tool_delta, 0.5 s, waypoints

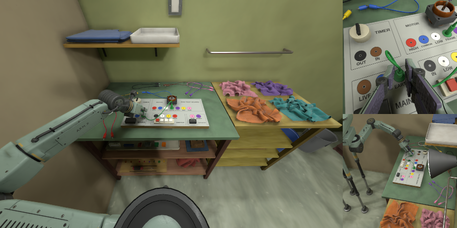R -171 449 497, 22 77 60, 95 -3 -32, 20. Base. Camera 512, 0 69 73, 100 0 0

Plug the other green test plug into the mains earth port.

R500500500500500500480
